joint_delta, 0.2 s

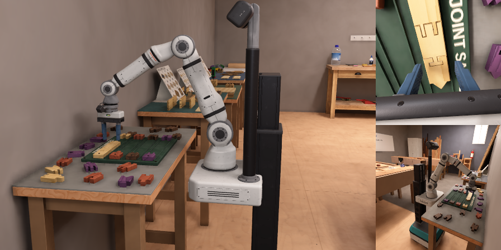R joints -6 18 107 0 55 -80, 544 52 63, 1 0 -100, 100 -8 1, 54. Torso joints 388. Base. Camera -129 1768 505, 18 -96 -21, -98 -18 0

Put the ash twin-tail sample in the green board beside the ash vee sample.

R446527442501534738500 B500500500
